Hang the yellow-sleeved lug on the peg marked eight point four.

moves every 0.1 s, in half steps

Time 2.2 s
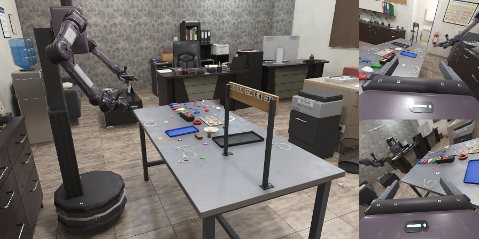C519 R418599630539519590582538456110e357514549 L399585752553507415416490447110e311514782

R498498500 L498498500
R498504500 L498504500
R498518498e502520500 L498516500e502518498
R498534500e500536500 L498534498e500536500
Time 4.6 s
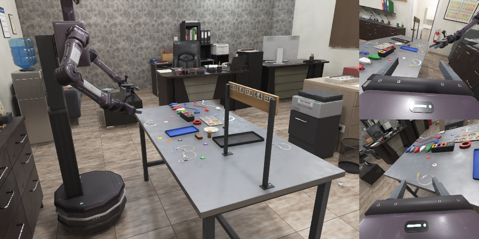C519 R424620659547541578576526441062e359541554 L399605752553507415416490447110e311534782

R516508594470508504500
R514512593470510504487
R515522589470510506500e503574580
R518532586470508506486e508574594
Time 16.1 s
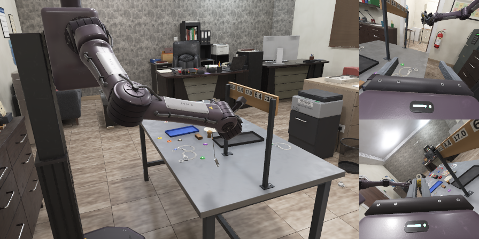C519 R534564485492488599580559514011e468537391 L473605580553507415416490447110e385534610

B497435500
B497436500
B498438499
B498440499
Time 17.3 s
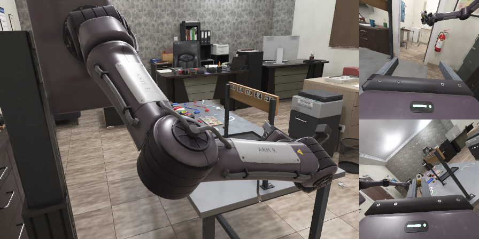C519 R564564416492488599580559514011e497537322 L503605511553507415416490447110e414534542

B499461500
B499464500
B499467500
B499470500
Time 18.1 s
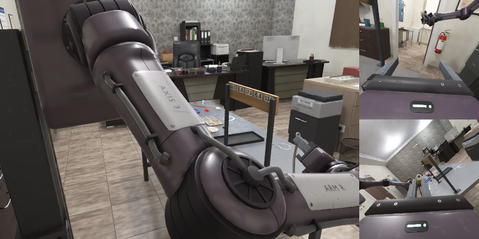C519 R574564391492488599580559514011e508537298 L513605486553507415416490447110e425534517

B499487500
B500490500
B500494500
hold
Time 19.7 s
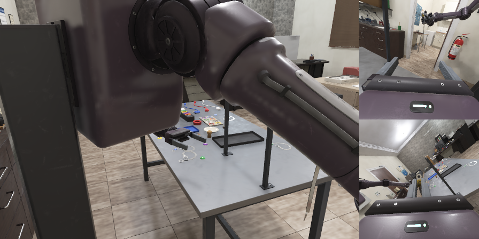C519 R598564403466488593574558534011e559537295 L514605478573507432433490426110e421534484

B520446562
B521443565
B522441568
B523439571
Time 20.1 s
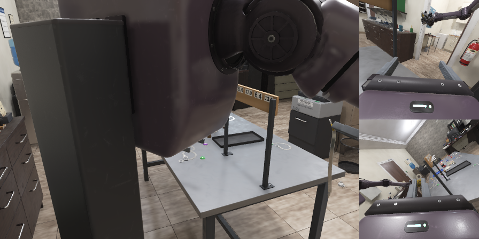C519 R611564417448488585565558548011e594537303 L515605474585507448449490415110e422534462

B524438573
B524437573
B525435575
B525435576
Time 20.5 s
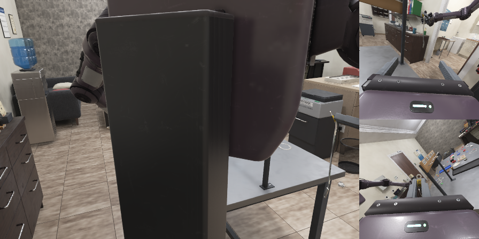C519 R623564437430488571553558562011e632537322 L516605471595507469469490405110e428534438

B525435576
B525435575
B525435574
B524436573
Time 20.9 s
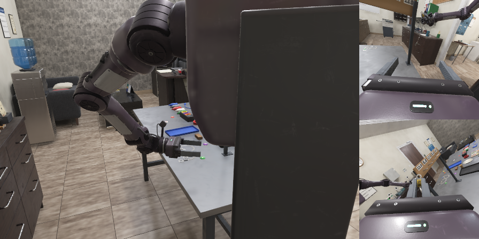C519 R629564456417488555539559571011e665537350 L518605468599507488489490401110e440534415

B523438572
B523440570
B522442568
B521444565
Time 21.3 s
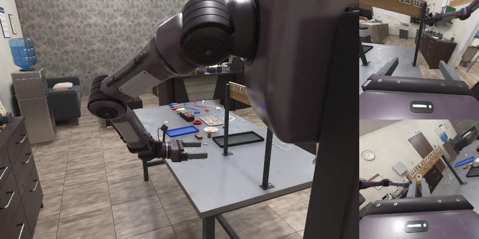C519 R632564478407488536523559578011e689537381 L520604465599507510511490401110e455534397

B520446561
B518449558
B517453554
B515457549
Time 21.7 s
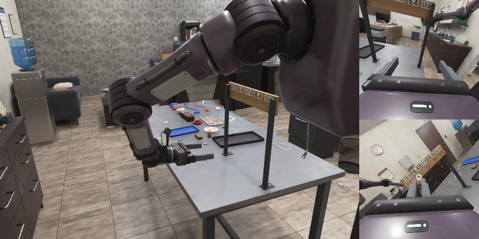C519 R630564499402488516506559581011e704537411 L523605463595507530531490405110e471534385

B514461545
B512465541
B511469535
B509474530
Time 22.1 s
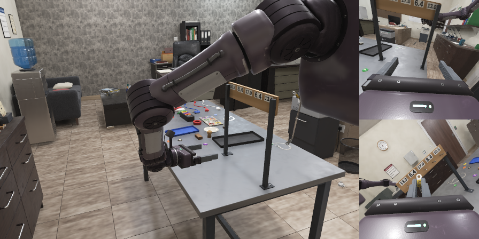C519 R626564511401488504496559581011e711537434 L525605462590507542543490410110e483534378

B507479524
B505483519
B504488513
B502493508
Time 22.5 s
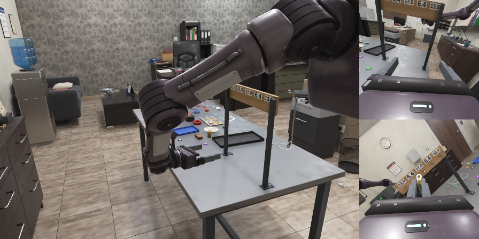C519 R624564517401488498491559581011e714537445 L526605462588507548548490413110e490534375

hold
hold
hold
hold
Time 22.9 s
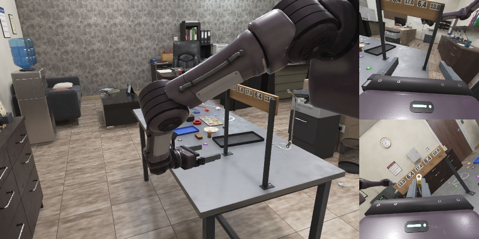C519 R624564517401488497491558581011e714537446 L526605462587507548548490413110e490534375

hold
hold
hold
hold
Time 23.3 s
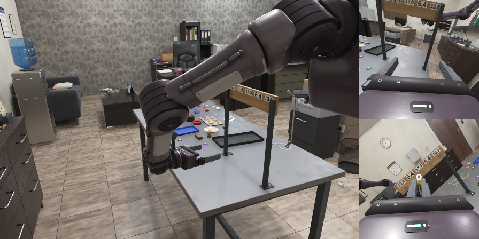C519 R624564517401488497491559581011e714537446 L526605462588507548548490413110e490534375

hold
R491500502500500502500
R482504508499500506500
R465508519498502510500
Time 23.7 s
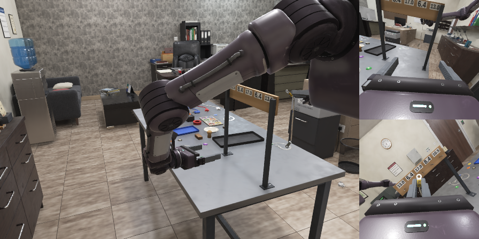C519 R622564518401487497490559580011e712538447 L526605462588507548548490413110e490534375

R451512528497502516500
R435516535495502521500
R425518541494504525500
R420516540494506527500
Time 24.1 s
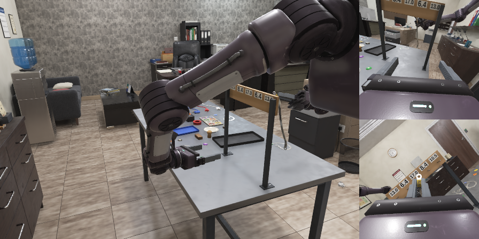C519 R608568526404471499482559578011e697546455 L526605462587507548548490413110e490534375

R419516533494504527500
R423514524495504523500
R431510515496504518500
R448506505498502510500
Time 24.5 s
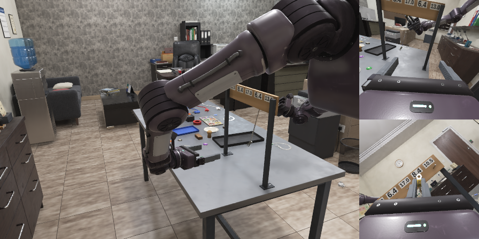C519 R593571532410456503474558577011e675550462 L526605462587507548548490413110e490534375

R466502498
R484500497
R497498495
hold
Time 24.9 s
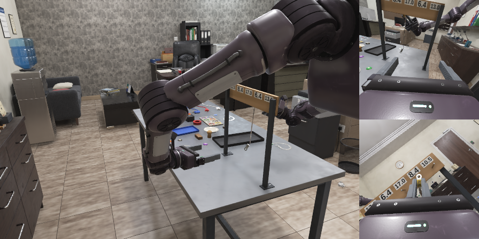C519 R586572533412453504472558577011e670551463 L526605462588507548548490413110e490534375

hold
hold
hold
hold
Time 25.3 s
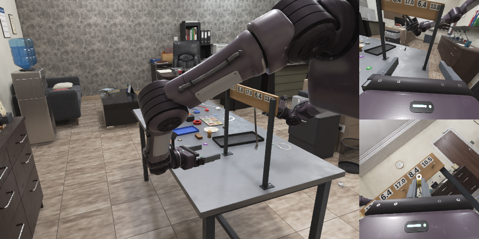C519 R586572533412454504473558577011e670551463 L526605462588507548548490413110e490534375

hold
R505496497
hold
R503498497
